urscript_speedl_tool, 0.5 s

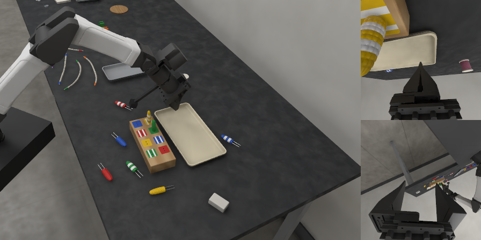R -458 651 201, 46 69 56, -28 -49 83, 75. L 41 737 830, 57 80 21, -36 1 93, 0. Camera 780, 5 69 72, 100 -8 0

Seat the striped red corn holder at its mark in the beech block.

speedl(in_tool([0.000, 0.000, 0.000, 0.00, 0.00, 0.00]), a=5) # right
rq_move(0) # right
speedl(in_tool([0.016, 0.037, 0.033, -0.05, -0.04, -0.05]), a=5) # left
rq_move(255) # left
